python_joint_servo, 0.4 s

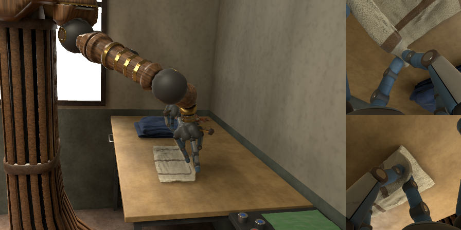R joints 55 77 -114 119 59 -74 -108, 571 -212 916, 12 0 -99, -99 0 -12, 0, tips 0 -10 181, 116 0 177, 0 7 183, -116 0 177. L joints 51 72 -109 111 60 -77 67, 616 195 906, 11 1 -99, -99 0 -11, 2, tips 0 9 179, 116 0 177, 2 -12 179, -115 0 177. Torso joints 453. Base. Camera 133 -1509 1484, 25 93 -26, 97 -24 7
right.servo_j([0.952, 1.339, -1.987, 2.073, 1.038, -1.299, -1.893])
right.gripper.move(0.000)
right.move_thumb(0.000, -0.010, 0.181)
right.move_index(0.116, 0.000, 0.177)
right.move_middle(0.000, 0.007, 0.183)
right.move_ring(-0.116, 0.000, 0.177)
left.servo_j([0.889, 1.261, -1.907, 1.936, 1.041, -1.342, 1.166])
left.gripper.move(0.002)
left.move_thumb(0.000, 0.009, 0.179)
left.move_index(0.116, 0.000, 0.177)
left.move_middle(0.002, -0.012, 0.179)
left.move_ring(-0.115, 0.000, 0.177)
torso.move(0.453)
base.move(0.000, 0.000, 0.000)

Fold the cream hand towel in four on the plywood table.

right.servo_j([1.010, 1.314, -2.056, 2.176, 0.845, -1.282, -1.794])
right.move_thumb(0.000, 0.008, 0.171)
right.move_middle(0.000, -0.018, 0.169)
left.servo_j([0.940, 1.250, -1.977, 2.044, 0.867, -1.314, 1.271])
left.gripper.move(0.000)
left.move_thumb(0.000, -0.005, 0.171)
left.move_middle(0.000, 0.008, 0.167)
